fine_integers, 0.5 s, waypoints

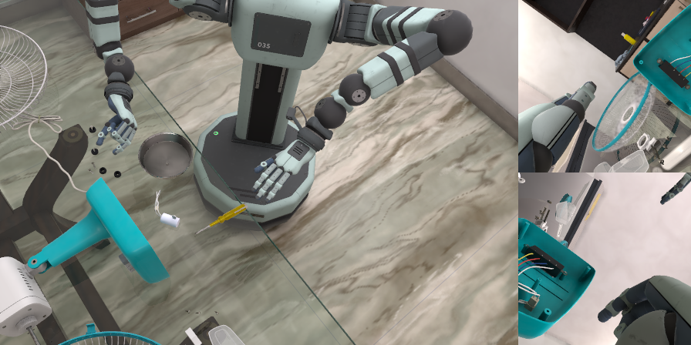R 507 -352 218, 88 -37 -30, 44 87 22, 25, tips 13 13 104, 12 65 105, 6 37 62, -8 34 55. L 546 39 233, 39 -19 -90, -75 50 -43, 25, tips 47 -87 62, 22 -120 82, 4 -129 85, -15 -121 82. Camera 1059 -27 1133, -51 3 -86, -13 99 11
50714,-35180,21828,5857,17863,-1140,2531,1263,1307,10436,1227,6529,10530,567,3666,6192,-830,3423,5490,54570,3898,23290,-13544,24899,-5275,2478,4681,-8706,6197,2230,-11999,8167,389,-12890,8549,-1476,-12140,8247

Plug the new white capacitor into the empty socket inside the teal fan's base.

done
